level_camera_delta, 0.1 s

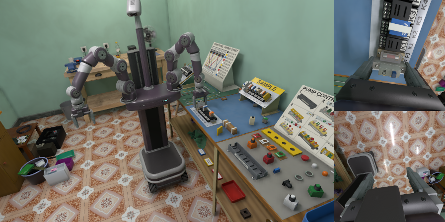R -590 636 1012, 0 100 0, -95 0 -32, 94. L 185 733 1299, 1 100 0, -95 1 -30, 79. Base. Camera 776, -5 51 86, 99 10 0

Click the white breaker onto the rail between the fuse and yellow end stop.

R500500500 L500499500500500500515 B500500500
